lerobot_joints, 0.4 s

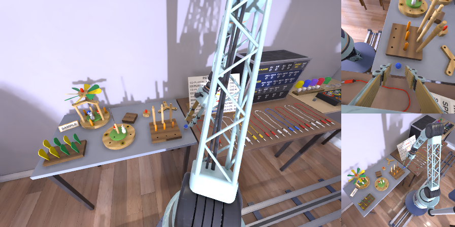R joints 68 36 122 34 41 -151, 349 -474 87, 26 34 -91, 80 -60 0, 53. Torso joints 42. Base. Camera 33 143 722, 48 -60 -64, -78 -62 0
{"j1.pos": 68.4, "j2.pos": 35.6, "j3.pos": 122.4, "j4.pos": 33.6, "j5.pos": 40.8, "j6.pos": -150.6, "grip.pos": 30, "t1.pos": 42.1, "forward.pos": 0.0, "left.pos": 0.0, "turn_left.pos": 0.0}

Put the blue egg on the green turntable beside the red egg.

{"j1.pos": 68.0, "j2.pos": 36.1, "j3.pos": 122.8, "j4.pos": 34.3, "j5.pos": 39.8, "j6.pos": -151.1, "grip.pos": 30, "t1.pos": 42.1, "forward.pos": -0.1, "left.pos": -0.1, "turn_left.pos": 0.0}
